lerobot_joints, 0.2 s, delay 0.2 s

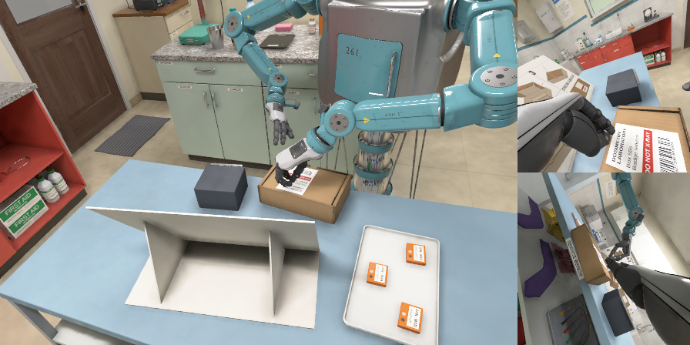R joints 44 69 -101 130 -50 -40 81, 352 -183 45, 55 8 -83, 54 73 43, 29, tips 56 104 74, 27 143 97, 4 154 102. L joints 79 30 -93 94 62 -43 46, 505 21 107, -14 -22 -97, -85 53 0, 0, tips 10 -43 120, 23 -48 125, 3 -52 126. Torso joints 381. Base. Camera 1012 478 676, -52 -59 -62, -69 72 -11
{"right_j1.pos": 44.3, "right_j2.pos": 69.0, "right_j3.pos": -100.5, "right_j4.pos": 130.0, "right_j5.pos": -49.9, "right_j6.pos": -39.9, "right_j7.pos": 80.6, "right_grip.pos": 31, "right_thumb_x.pos": 55.7, "right_thumb_y.pos": 104.0, "right_thumb_z.pos": 74.2, "right_index_x.pos": 26.8, "right_index_y.pos": 143.4, "right_index_z.pos": 96.6, "right_middle_x.pos": 3.9, "right_middle_y.pos": 153.6, "right_middle_z.pos": 101.7, "left_j1.pos": 78.7, "left_j2.pos": 30.3, "left_j3.pos": -93.0, "left_j4.pos": 94.1, "left_j5.pos": 61.9, "left_j6.pos": -42.6, "left_j7.pos": 45.8, "left_grip.pos": 0, "left_thumb_x.pos": 10.4, "left_thumb_y.pos": -43.0, "left_thumb_z.pos": 120.1, "left_index_x.pos": 23.1, "left_index_y.pos": -48.3, "left_index_z.pos": 124.8, "left_middle_x.pos": 3.3, "left_middle_y.pos": -52.1, "left_middle_z.pos": 126.0, "t1.pos": 381.2, "forward.pos": 0.0, "left.pos": 0.0, "turn_left.pos": 0.0}

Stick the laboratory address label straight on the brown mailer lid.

{"right_j1.pos": 57.5, "right_j2.pos": 62.2, "right_j3.pos": -109.3, "right_j4.pos": 134.0, "right_j5.pos": -16.4, "right_j6.pos": -43.0, "right_j7.pos": 56.2, "right_grip.pos": 31, "right_thumb_x.pos": 55.7, "right_thumb_y.pos": 104.1, "right_thumb_z.pos": 74.1, "right_index_x.pos": 26.8, "right_index_y.pos": 143.4, "right_index_z.pos": 96.6, "right_middle_x.pos": 3.9, "right_middle_y.pos": 153.8, "right_middle_z.pos": 101.6, "left_j1.pos": 78.7, "left_j2.pos": 30.3, "left_j3.pos": -93.0, "left_j4.pos": 94.1, "left_j5.pos": 61.9, "left_j6.pos": -42.6, "left_j7.pos": 45.7, "left_grip.pos": 0, "left_thumb_x.pos": 13.3, "left_thumb_y.pos": -65.8, "left_thumb_z.pos": 108.9, "left_index_x.pos": 20.3, "left_index_y.pos": -31.5, "left_index_z.pos": 116.2, "left_middle_x.pos": 4.4, "left_middle_y.pos": -40.8, "left_middle_z.pos": 120.8, "t1.pos": 381.2, "forward.pos": 0.0, "left.pos": 0.0, "turn_left.pos": 0.0}
